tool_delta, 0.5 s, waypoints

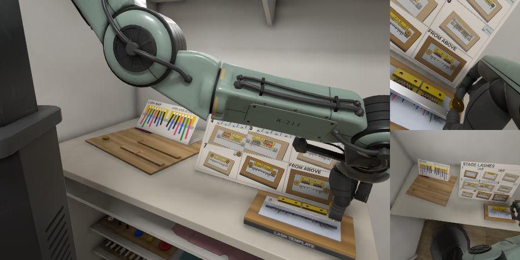R 313 320 441, 1 100 3, 57 -3 82, 10, tips 23 35 129, 24 75 130, 8 54 75, -13 52 67. Base. Camera 384, 1 32 95, 100 -3 0

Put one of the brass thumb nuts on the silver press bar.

R497499512500499500490t501506498i501492497m500499501r500500500 B500500500
